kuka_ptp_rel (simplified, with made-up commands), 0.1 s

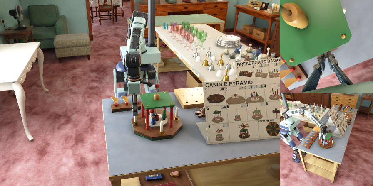R joints 4 62 -14 55 14 65 -97, 680 -114 105, -1 1 -100, 99 -17 -1, 12. Torso joints 358. Base. Camera 1824 -276 794, -88 14 -45, 17 99 -2

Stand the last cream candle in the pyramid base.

PTP_REL {A1 0.05, A2 0.23, A3 0.06, A4 0.00, A5 0.00, A6 -0.23, A7 -0.02}
GRIP(6.4)
